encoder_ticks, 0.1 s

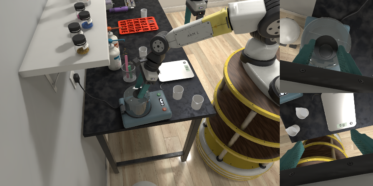R joints -6 3 -1 106 -10 72 9, 485 -166 345, 0 0 -100, 0 -100 0, 110. L joints -9 44 10 80 -35 42 40, 770 17 178, 38 3 -92, 6 -100 0, 52. Camera 820 580 824, -6 -65 -76, -99 15 -5
1974,2087,2037,3252,1939,2865,2146,110,1941,2543,2161,2959,1654,2528,2505,52

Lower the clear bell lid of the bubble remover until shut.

1974,2087,2037,3252,1939,2865,2146,110,1940,2522,2164,2972,1659,2536,2504,52
